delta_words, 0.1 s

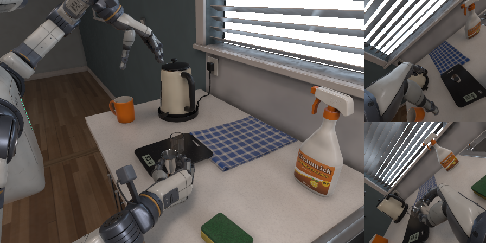R -42 368 489, -14 11 98, 99 0 14, 28, tips 15 23 124, 23 69 125, 6 65 125, -10 42 56, -22 41 51. L -124 175 714, 0 100 0, -87 0 -49, 96, tips 15 12 123, 21 -106 124, 4 -106 125, -13 -107 122, -28 -104 102. Camera 1388, -2 47 88, 100 4 0

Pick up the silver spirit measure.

R right 26 up 13 away 38 ccw 8 close 15t503525493i499486496m500489495r500500500l501500500 L right 0
